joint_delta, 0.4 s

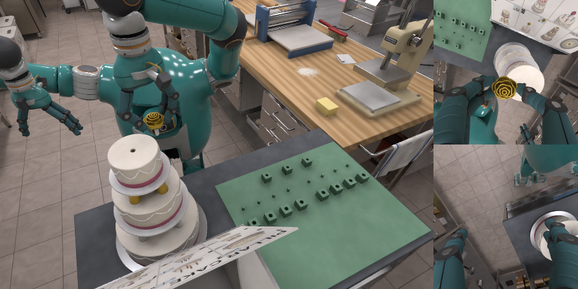R joints 107 96 -57 127 130 -107 -26, 261 -278 297, 0 0 -100, 0 100 0, 126, tips 0 -75 146, 12 74 147, -12 74 147. L joints 143 37 -96 49 -46 114 -7, 439 62 455, 0 1 -100, 61 -79 -1, 32, tips 0 24 145, 12 -25 147, -12 -24 146. Torso joints 487. Base. Camera 854 168 786, -71 4 -71, 8 100 -2

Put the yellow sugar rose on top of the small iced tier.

R504500503501503499504500 L506399473405526490489485t500491497i500508498m500507498 T499
